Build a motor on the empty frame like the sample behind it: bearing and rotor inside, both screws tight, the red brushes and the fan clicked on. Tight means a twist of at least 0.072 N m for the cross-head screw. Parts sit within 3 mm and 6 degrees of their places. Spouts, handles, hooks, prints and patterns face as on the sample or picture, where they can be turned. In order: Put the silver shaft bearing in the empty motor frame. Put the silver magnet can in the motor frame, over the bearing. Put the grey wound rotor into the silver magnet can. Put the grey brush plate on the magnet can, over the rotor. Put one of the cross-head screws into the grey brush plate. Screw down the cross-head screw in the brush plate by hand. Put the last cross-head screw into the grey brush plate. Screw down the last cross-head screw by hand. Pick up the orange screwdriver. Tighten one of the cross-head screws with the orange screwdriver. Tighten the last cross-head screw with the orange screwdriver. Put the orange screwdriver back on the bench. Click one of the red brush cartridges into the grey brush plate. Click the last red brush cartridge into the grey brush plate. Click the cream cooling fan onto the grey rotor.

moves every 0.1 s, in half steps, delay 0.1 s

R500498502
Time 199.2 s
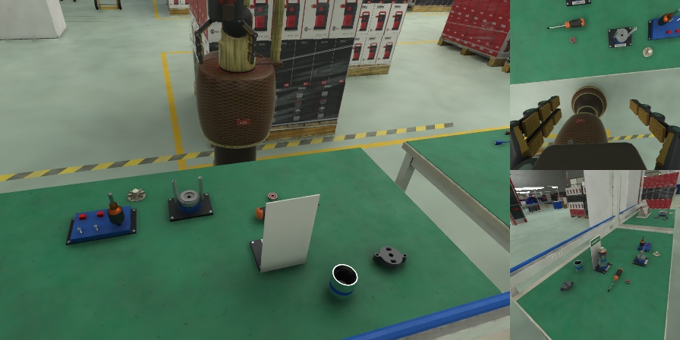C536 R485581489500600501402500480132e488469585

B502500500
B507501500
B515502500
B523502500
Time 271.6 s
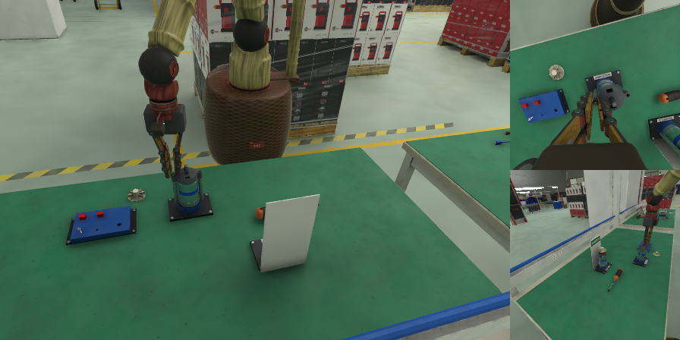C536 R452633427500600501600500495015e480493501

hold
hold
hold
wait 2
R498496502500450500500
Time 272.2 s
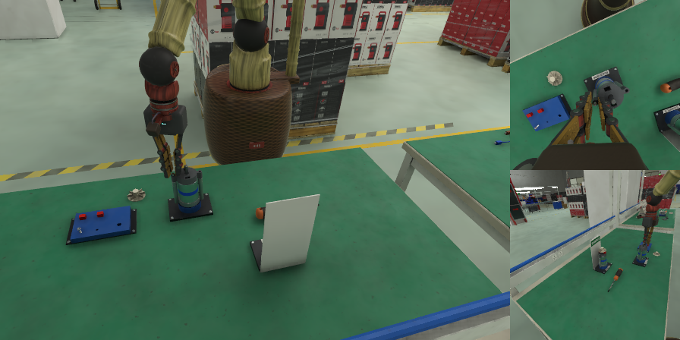C536 R452633427500600501600500492013e480493501

R496494502500402500500
R494494502500374500500
R496496500500372500500
R496496498500372500500
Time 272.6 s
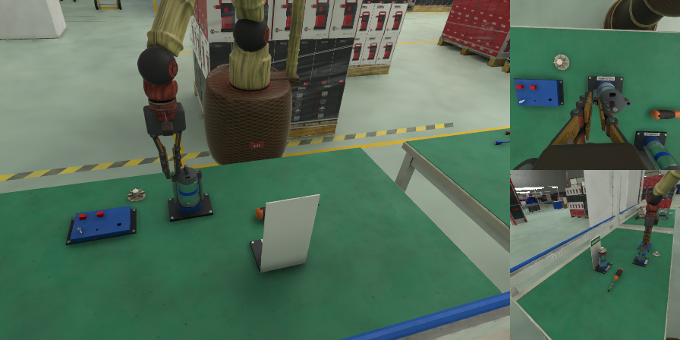C536 R451633427500600501585500553013e479493501

R498496498500372500500
R498496496500372500500
R500496496500372500500
R502496496500372500500
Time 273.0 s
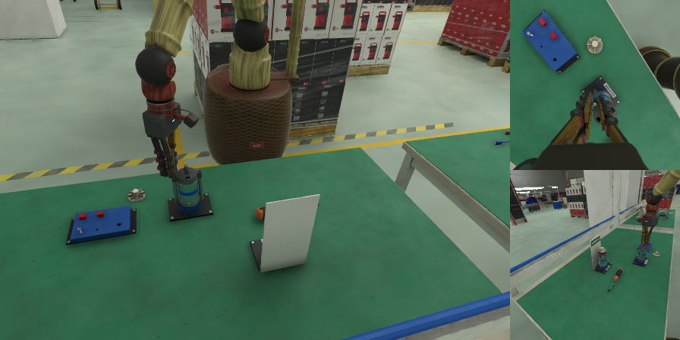C536 R450633426500600500513500599013e479494500

R502496496500372500500
R504496496500372500500
R506496496500372500500
R508498499500372500500
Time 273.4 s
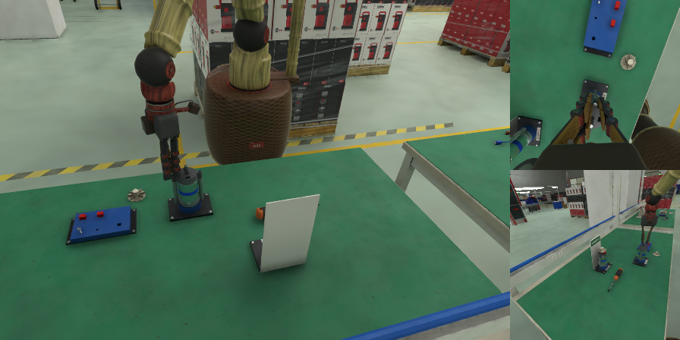C536 R451633425500600500431500573013e479494499

R508498499500372500500
R508496501500372500500
R508496503500372500487
R508496505500372500500
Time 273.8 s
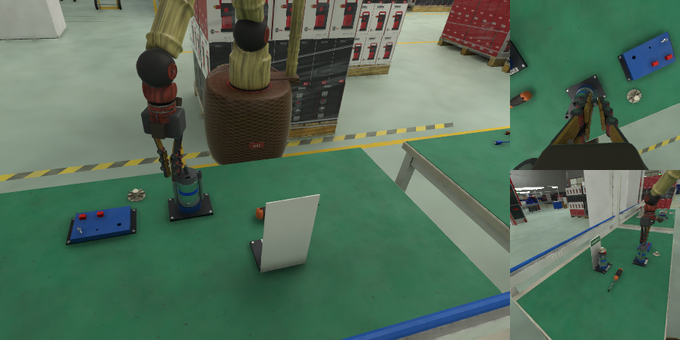C536 R452633424500600501400500493013e480494499

R508496505500382500500
R506496504500422500500
R504496504500474500500
R500498502498542500500
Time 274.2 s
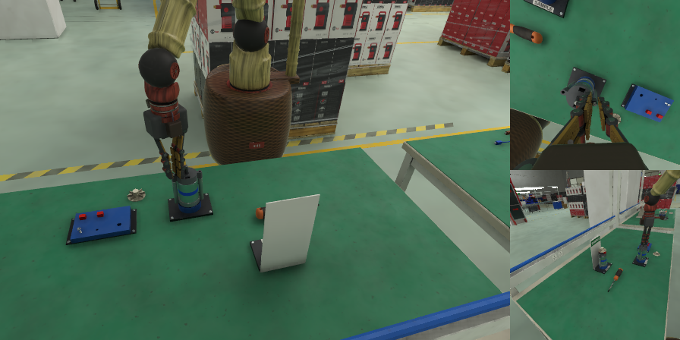C536 R453633424500600501426501433009e480494499

R496496500498594500500
R494496500500622500500
R494496502500628500500
R494496504500628500500
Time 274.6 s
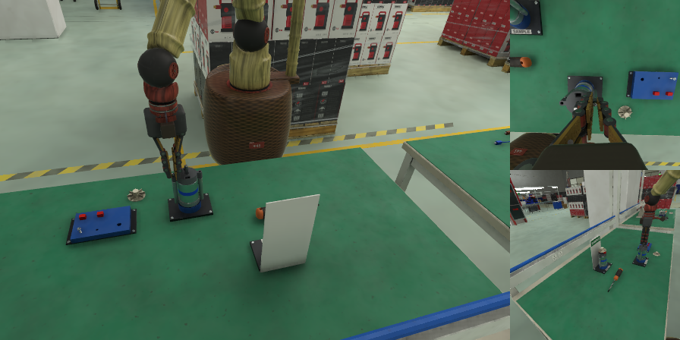C536 R452633424500600501401501489008e479494499

R496496504500628502500
R496496506500628502500
R497496508500628500500
R497496508498628500500
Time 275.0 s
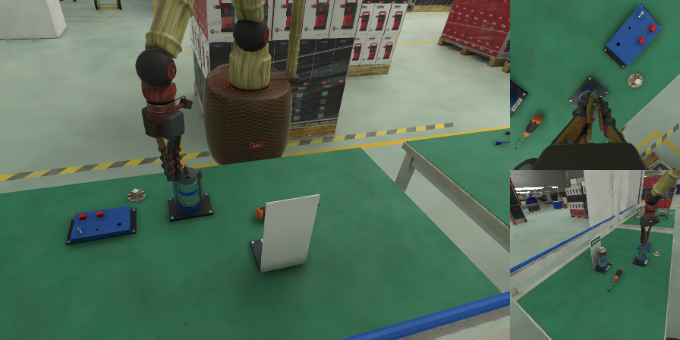C536 R451633424500600501428500570007e479494499

R499496508500628500500
R501496508500628500500
R501496508500628500500
R503496508500628500500
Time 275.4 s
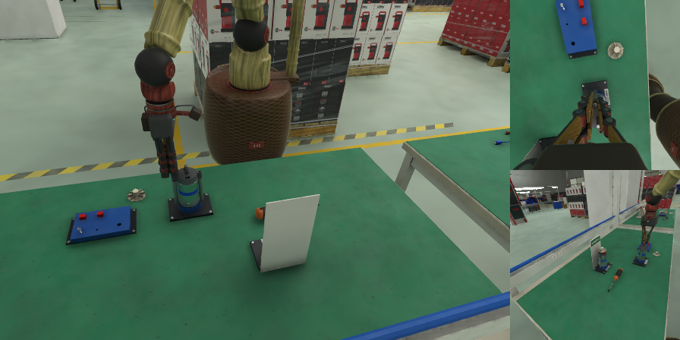C536 R450633426500600501509499600007e479494500

R505496508500628500500
R508496507500628500500
R508496507500628500510
R508496505500628500506
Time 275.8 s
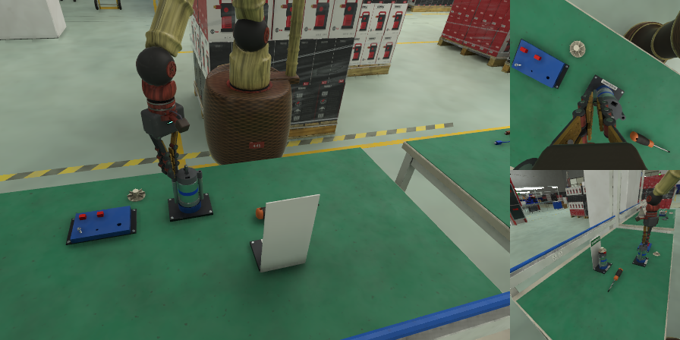C536 R451633427500600501582499557007e479493501

R508496503500620500500
R506496502500578500500
R504496502500534500500
hold
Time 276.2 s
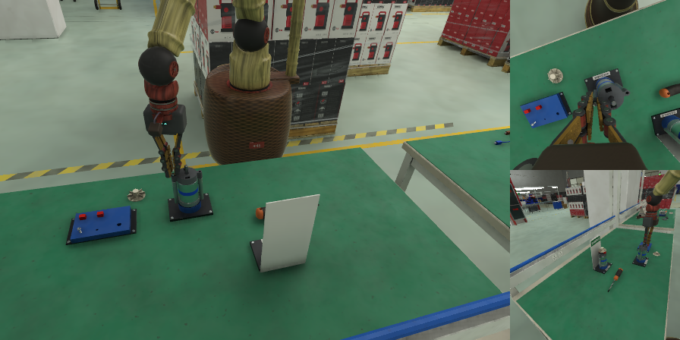C536 R452633427500600501600500493007e480493501

hold
hold
hold
hold
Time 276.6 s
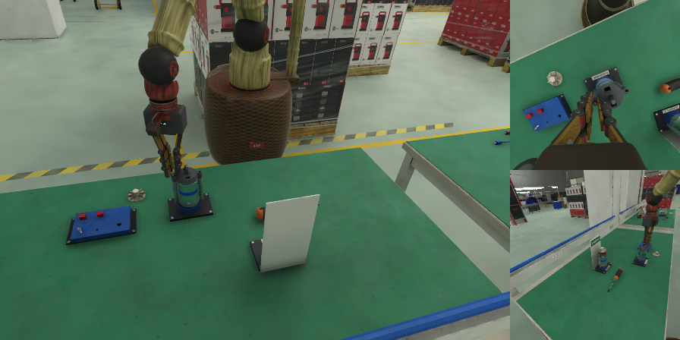C536 R452633427500600501600500492014e480493501

hold
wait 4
R500496504498450500500
R496496502498402500500
R494496502500374502500
